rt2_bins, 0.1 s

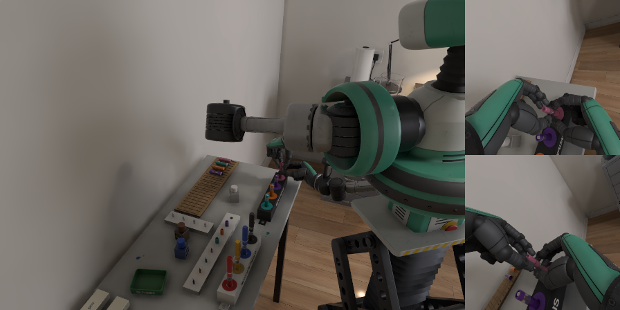R 467 163 73, 45 87 -21, 89 -46 1, 6, tips 16 34 124, 26 54 125, 6 56 124, -11 43 56, -22 41 51. L 464 168 109, -1 -1 -100, -98 -22 1, 19, tips 15 -30 124, 24 -64 125, 7 -64 125, -10 -40 66, -22 -39 59. Base. Camera -552 608 840, 82 -20 -54, -24 -97 0

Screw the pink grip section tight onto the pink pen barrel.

0 128 128 128 128 128 128 255 128 128 128 128 128 128 128 128 128 128 128 128 128 128 128 128 127 128 129 129 172 203 128 128 128 128 128 128 128 128 128 128 128 128 128 128 128 128 128 128
